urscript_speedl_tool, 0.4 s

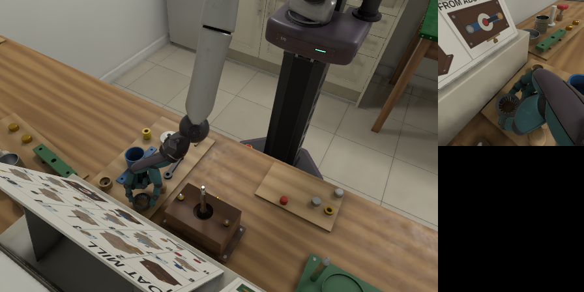R -185 691 431, -12 79 -61, -98 0 19, 27, tips 15 17 124, 15 74 125, 6 44 68, -10 40 60, -21 39 55. Base. Camera 730, 2 74 67, 100 -3 0

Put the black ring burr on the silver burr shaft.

speedl(in_tool([0.106, -0.104, -0.121, 0.00, 0.00, 0.00]), a=5)
rq_move(223)
set_thumb([0.000, 0.000, 0.000])
set_index([0.000, 0.000, 0.000])
set_middle([0.000, 0.000, -0.004])
set_ring([0.000, 0.002, -0.003])
set_little([-0.002, 0.003, -0.006])
set_base([0.000, 0.000, 0.000])
